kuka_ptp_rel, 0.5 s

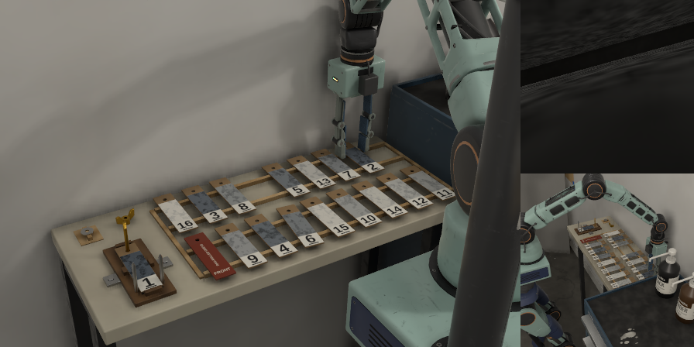R joints 19 53 0 76 -1 50 -18, 597 -197 31, 0 -1 -100, 0 -100 1, 44. Torso joints 396. Base. Camera -452 579 738, 76 -41 -51, -48 -88 -1

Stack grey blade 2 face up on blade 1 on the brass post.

PTP_REL {A1 0.05, A2 -0.05, A3 0.04, A4 0.09, A5 0.02, A6 -0.08, A7 -0.05}
GRIP(26.3)
